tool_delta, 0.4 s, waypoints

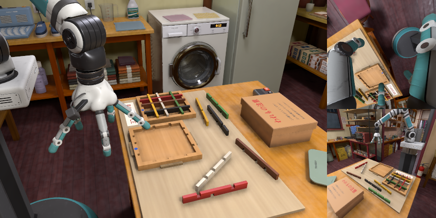R -167 404 558, -1 100 0, -40 0 92, 128, tips 0 -73 147, 113 -36 129, 42 58 147, -42 58 147, -113 -36 129. Base. Camera 710, -1 51 86, 100 1 0

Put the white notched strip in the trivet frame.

R388495499500499475472t500510500i500500500m489486500r511486500l500500500
